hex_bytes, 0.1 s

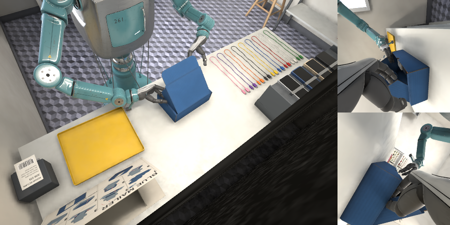R 35 807 532, 91 18 -39, 41 -11 91, 0, tips 14 37 123, 21 49 125, 5 52 122. L 204 770 726, 36 55 -75, 88 8 47, 50, tips 15 -14 124, 21 -79 125, 4 -79 125. Base. Camera 890, 5 87 50, 100 -6 0

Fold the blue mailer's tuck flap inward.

800800800800800800FFF80080080080080080080080080076582678C75A9356D7792800800800800800800800800800800800800
